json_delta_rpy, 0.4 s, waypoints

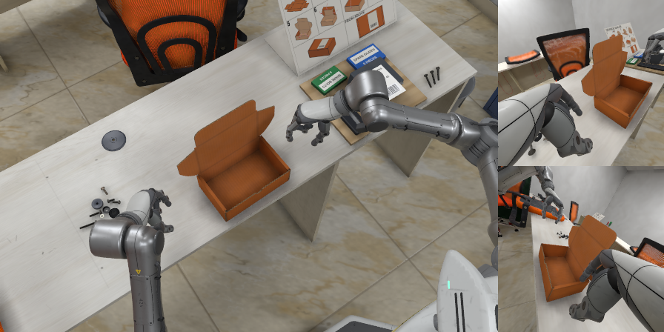R 646 -101 142, -3 24 -97, 62 77 17, 31, tips 13 18 135, 16 84 135, 7 47 80, -11 44 71. L 637 303 147, -14 -39 -91, -94 35 0, 31, tips 13 -18 134, 16 -84 135, 7 -47 80, -11 -43 71. Base. Camera 120 372 1302, 41 -24 -88, -52 -86 -1

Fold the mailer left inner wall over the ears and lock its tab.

{"right": {"position": {"x": -0.1, "y": 0.2, "z": 0.0}, "thumb": {"thumb_x": -0.1, "thumb_y": -0.7, "thumb_z": -0.1}, "index": {"index_x": 0.0, "index_y": 0.7, "index_z": -0.1}, "middle": {"middle_x": 0.0, "middle_y": 0.0, "middle_z": 0.1}, "ring": {"ring_x": 0.0, "ring_y": 0.0, "ring_z": 0.1}}, "left": {"position": {"x": 3.3, "y": -37.7, "z": -7.8}, "rotation": {"roll": 4.3, "pitch": -3.9, "yaw": -17.7}, "grip": 0.21, "thumb": {"thumb_x": 1.2, "thumb_y": -5.0, "thumb_z": 0.0}, "index": {"index_x": 0.8, "index_y": 8.4, "index_z": 0.0}, "middle": {"middle_x": 0.0, "middle_y": -0.1, "middle_z": 0.0}, "ring": {"ring_x": 0.0, "ring_y": -0.3, "ring_z": -0.7}}}
